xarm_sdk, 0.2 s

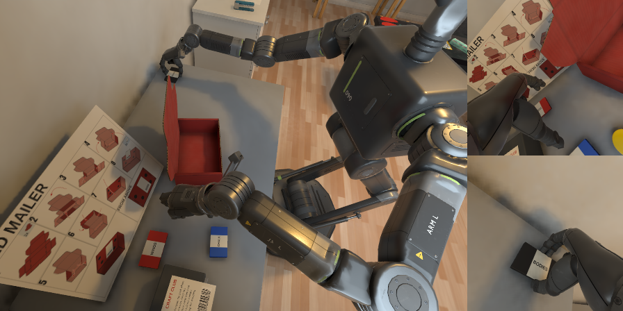R 629 -533 775, 2 0 -100, 94 -35 2, 51, tips 15 9 124, 24 75 125, 7 75 125, -10 40 61, -21 39 55. L 575 197 903, 0 0 -100, -90 44 0, 96, tips 15 12 123, 23 -106 124, 6 -107 125, -10 -40 66, -22 -39 60. Base. Camera 554 431 1503, -17 -54 -83, -98 15 10
right.set_servo_cartesian([628.5, -533.4, 775.0, 179.1, -0.2, 69.6])
right.set_gripper_position(453)
right.move_thumb(15.0, 8.7, 124.4)
right.move_index(23.5, 74.9, 125.3)
right.move_middle(6.6, 75.0, 125.2)
right.move_ring(-10.0, 39.7, 60.9)
right.move_little(-21.1, 39.3, 55.0)
left.set_servo_cartesian([575.3, 197.3, 902.8, 179.9, -0.1, -115.8])
left.set_gripper_position(850)
left.move_thumb(14.8, 12.0, 123.0)
left.move_index(23.4, -106.0, 124.2)
left.move_middle(6.2, -106.5, 125.2)
left.move_ring(-9.7, -40.2, 66.2)
left.move_little(-21.7, -39.1, 60.0)
base.move(0.0, 0.0, 0.0)

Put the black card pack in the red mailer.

right.set_servo_cartesian([628.9, -533.8, 789.3, 178.8, -0.1, 69.6])
right.set_gripper_position(324)
right.move_thumb(15.8, 18.2, 124.2)
right.move_index(23.5, 70.7, 125.2)
right.move_middle(6.6, 70.9, 124.7)
right.move_ring(-10.0, 40.2, 58.7)
right.move_little(-21.0, 39.8, 53.3)
left.set_servo_cartesian([575.3, 197.3, 903.0, 179.9, -0.2, -115.8])
left.set_gripper_position(847)
left.move_thumb(14.9, 12.1, 122.9)
left.move_index(23.3, -106.2, 124.5)
left.move_middle(6.3, -106.7, 125.2)
left.move_ring(-9.6, -40.3, 66.4)
left.move_little(-21.3, -38.3, 60.2)
